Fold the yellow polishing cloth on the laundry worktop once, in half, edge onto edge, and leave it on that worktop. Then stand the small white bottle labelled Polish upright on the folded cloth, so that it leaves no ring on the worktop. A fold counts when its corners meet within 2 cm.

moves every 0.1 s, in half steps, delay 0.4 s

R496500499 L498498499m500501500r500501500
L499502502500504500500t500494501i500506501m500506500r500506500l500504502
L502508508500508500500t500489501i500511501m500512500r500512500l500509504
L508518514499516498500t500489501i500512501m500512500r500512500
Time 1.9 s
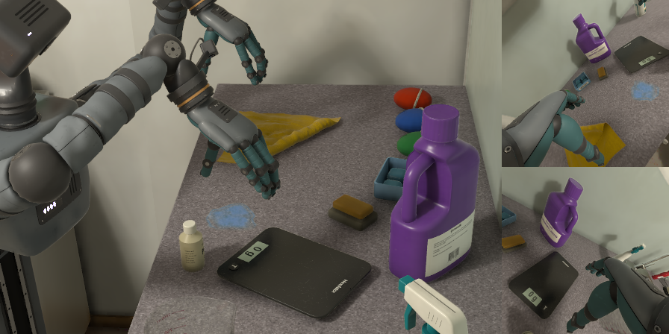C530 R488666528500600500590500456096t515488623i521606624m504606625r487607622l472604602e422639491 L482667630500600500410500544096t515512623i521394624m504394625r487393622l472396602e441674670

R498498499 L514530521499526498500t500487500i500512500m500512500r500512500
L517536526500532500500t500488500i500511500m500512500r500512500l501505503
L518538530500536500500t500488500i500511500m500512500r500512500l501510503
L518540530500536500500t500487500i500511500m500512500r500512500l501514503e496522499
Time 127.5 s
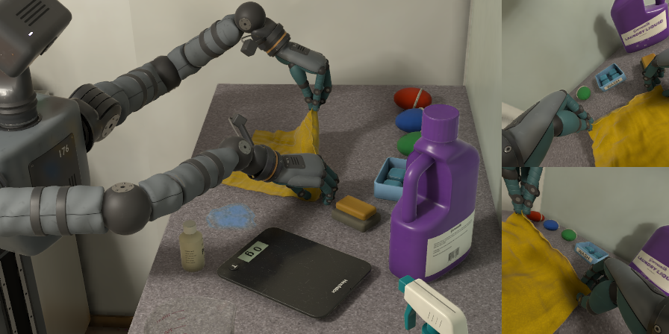C530 R521715593526591533595470510016t516534624i521565625m504565625r487562621l473563609e442675522 L525690639515599497404515525000t514459626i522451625m504452626r487453621l472451610e443682668

Rt499503500i500496500m500495500r500495500l500495500
Rt499503500i500496500m500495500r500495500l500495500
Ri500496500m500495500r500495500l500495500
Rt500503500i500496500m500495500r500495500l500495500
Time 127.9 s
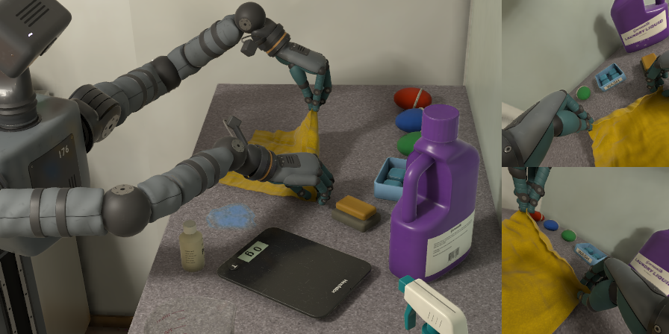C530 R520715593529591530594467510007t516538624i521561625m504559625r487556621l472557609e442676522 L525690639515599497404515525000t514459626i522451625m504452626r487453621l472451610e443682668

Rt500503501i500495500m500495500r500495500
Rt500504501i500495500m500494500
Rt500505500i500494500m500494500
Rt500506499i500493499
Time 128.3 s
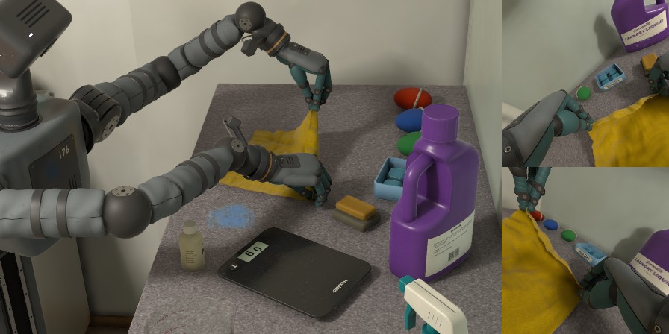C530 R520715593529591530594467510000t515541624i521556625m504553626r487550622l472551609e442676522 L525690639515599497404515525000t514459626i522451625m504452626r487453621l472451610e444682668

Rt500504499i500491498m500495498
Rt500510497m501494497
R494496500t501516495i499490496m501493496 L496498501
R490486501t501521493i499488496m501492496 L497498503499504498500
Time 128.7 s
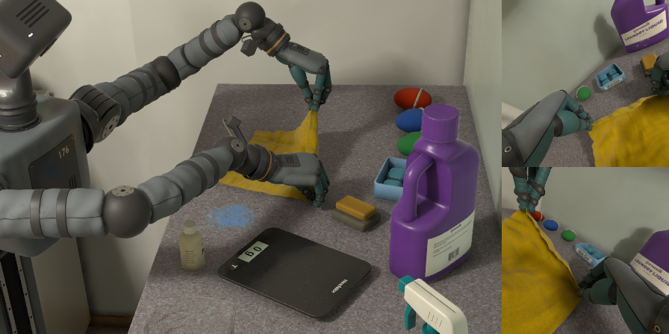C530 R520715593529591530594467510000t515541626i521554627m504551628r487547622l472549609e442676522 L525690639515599497404515525000t514459626i522451625m504452626r487453621l472451610e443682668

R486468504501498502500t501518494i499489496m500493496 L496496509499508498500
R481454507t500512496i499491497m500494497 L496494516499510498500
R474446511501498504500i498492497 L493494520499514498500
R468442513501496504500 L492494523499514498500
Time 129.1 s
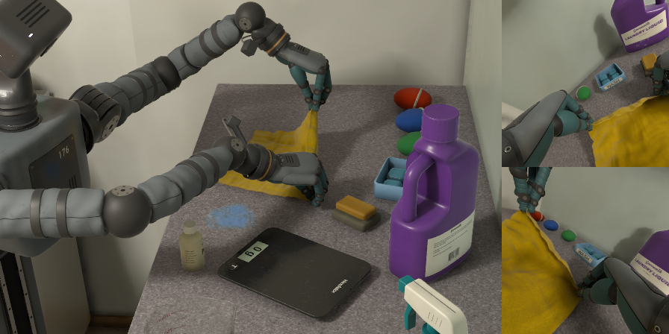C530 R519714593529591530594467510000t515542626i522553626m504550627r487547622l472549609e442675521 L525690639515599496405516526000t514459626i522451625m504452626r487453621l472451610e443683668

R460442515501496504500 L492494523499514498500
R455446516502496506500 L490494523499516498500
R451452519504496507500e495456503 L481494524499518496500
R448458522504496507500e491448505 L475494523497520497500
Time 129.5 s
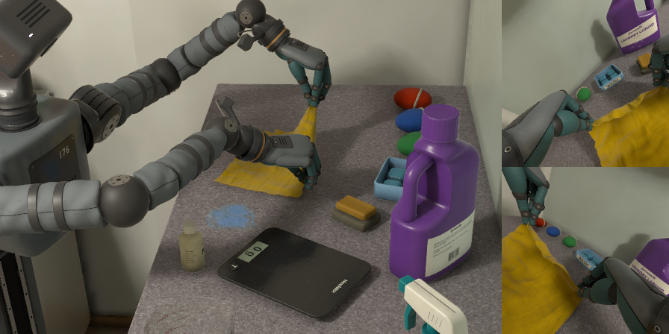C530 R515703596526592531594469512000t515542626i522553626m503549627r487547622l472549609e441668520 L524689644516599494408517535000t513459626i522451625m504452626r487453621l472451610e443684668

R442470524504496507500e491456505 L465496524497524497500
R438484525504496507500e492472502 L455500524499528496500
R438496525505494505500e496486501 L447504525499530496500
R438506525505494505500 L442510524497532497500
